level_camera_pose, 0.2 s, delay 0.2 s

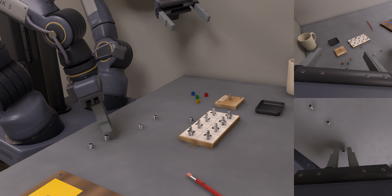R -109 282 621, 25 97 5, 17 0 -99, 22. L 118 102 920, 41 47 -78, -91 10 -41, 110. Camera 318, -2 34 94, 100 6 0
R473570405525597505517500401022 L530526480541547422409510459110

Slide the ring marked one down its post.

R473575405525597505517500401017
